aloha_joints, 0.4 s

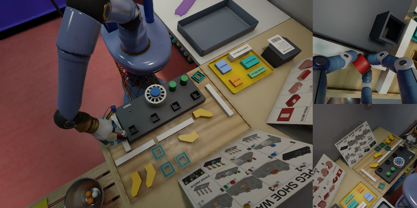R joints 31 44 -23 98 48 59 -77, 450 -273 58, 24 35 -91, 97 -12 21, 23, tips 0 -22 146, 11 6 143, -18 15 146. Torso joints 519. Base. Camera 670 -166 726, -37 14 -92, 48 87 -6
[0.537, 0.762, -0.399, 1.712, 0.844, 1.028, -1.338, 0.16, 0.000, -0.022, 0.146, 0.011, 0.006, 0.143, -0.018, 0.015, 0.146, 0.519, 0.000, 0.000, 0.000]

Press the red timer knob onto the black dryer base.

[0.554, 0.733, -0.394, 1.714, 0.843, 1.068, -1.339, 0.06, 0.000, -0.013, 0.143, 0.010, 0.006, 0.142, -0.011, 0.001, 0.141, 0.519, 0.000, 0.000, 0.000]
